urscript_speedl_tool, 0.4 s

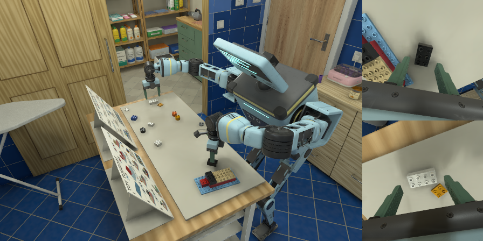R -242 854 1518, 0 100 -1, 93 0 36, 82. L 118 856 895, -1 100 0, 35 1 94, 51. Base. Camera 1764, -3 58 82, 100 5 0

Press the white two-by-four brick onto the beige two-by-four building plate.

speedl(in_tool([0.000, 0.000, 0.000, 0.00, 0.00, 0.00]), a=5) # right
rq_move(64) # right
speedl(in_tool([0.002, -0.001, 0.065, 0.00, 0.00, 0.00]), a=5) # left
rq_move(138) # left
set_base([0.000, 0.000, 0.000])
